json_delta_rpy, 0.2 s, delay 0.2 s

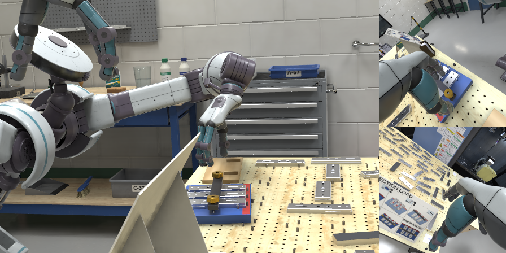R 562 -810 443, 0 0 -100, 100 0 0, 119, tips 21 -14 152, 30 130 154, 6 130 155. L 629 -21 114, 0 0 -100, 31 95 0, 80, tips 22 -8 153, 34 -108 155, 9 -108 154. Camera 945 -1650 521, -22 96 -19, 97 22 -6

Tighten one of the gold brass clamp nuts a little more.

{"right": {"position": {"x": -0.2, "y": 0.1, "z": 0.0}}, "left": {"position": {"x": -8.1, "y": 8.1, "z": 21.8}, "rotation": {"roll": -0.2, "pitch": -0.1, "yaw": 18.4}}}
